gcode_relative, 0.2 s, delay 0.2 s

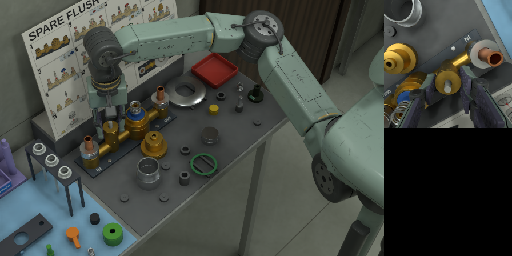R 717 237 91, -1 0 -100, 54 84 0, 37. Camera -94 815 1246, 45 -47 -76, -70 -72 4

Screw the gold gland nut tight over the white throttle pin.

G91 G1 X0.0 Y0.4 Z-0.1 A0.1 B0.1 C-25.9 S26.8
